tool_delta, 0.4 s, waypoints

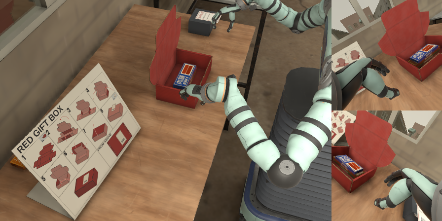R 246 876 1349, -19 94 -29, -97 -14 21, 47, tips 13 10 105, 18 70 106, 4 69 105. L 100 877 903, 2 94 35, 90 14 -41, 47, tips 13 -9 105, 18 -67 105, 4 -68 106. Base. Camera 1033, 0 72 70, 100 0 0

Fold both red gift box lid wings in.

R499549487494531514484t500507500i500490500m500493500 L498447488505532486486t500492500i500507500m499507500 B500500500
